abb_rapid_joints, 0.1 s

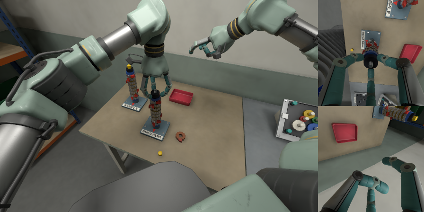R joints 114 76 -92 104 115 -76 32, 550 -408 312, 66 24 -71, 67 24 71, 55, tips 0 28 102, 34 19 147, -35 20 147. L joints 97 -16 -71 61 141 -139 -58, 466 -168 234, -1 1 -100, 99 -16 -1, 37, tips 0 25 147, 23 -14 147, -24 -14 147. Torso joints 315. Base. Head -22 45. Camera 101 -35 551, 65 -27 -71, -38 -93 0
T_ROB_R: MoveAbsJ [114.3,76.0,-92.4,103.8,115.0,-76.4,31.6], vmax, fine, tool0;
T_ROB_R: g_MoveTo 55.1;
T_ROB_R: Set_thumb [0.0,28.0,101.9];
T_ROB_R: Set_index [33.6,19.5,146.8];
T_ROB_R: Set_middle [-34.5,19.9,147.2];
T_ROB_L: MoveAbsJ [96.9,-16.4,-71.3,60.7,141.0,-138.7,-58.0], vmax, fine, tool0;
T_ROB_L: g_MoveTo 37.4;
T_ROB_L: Set_thumb [0.0,25.2,146.5];
T_ROB_L: Set_index [23.3,-14.1,147.0];
T_ROB_L: Set_middle [-23.9,-13.8,146.6];
Set_torso [314.6];
Set_base [0.0,0.0,0.0];
Set_head [-22.3,45.2];

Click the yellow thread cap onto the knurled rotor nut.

T_ROB_R: g_MoveTo 55.3;
T_ROB_R: Set_thumb [0.0,27.9,101.3];
T_ROB_R: Set_index [33.7,19.6,146.7];
T_ROB_R: Set_middle [-34.6,20.1,147.1];
T_ROB_L: MoveAbsJ [96.9,-16.4,-71.4,60.8,141.0,-138.7,-57.9], vmax, fine, tool0;
T_ROB_L: g_MoveTo 30.4;
T_ROB_L: Set_thumb [0.0,23.8,146.6];
T_ROB_L: Set_index [18.4,-11.2,147.0];
T_ROB_L: Set_middle [-20.0,-11.4,146.6];
Set_base [-0.1,0.1,0.0];
Set_head [-22.1,45.2];
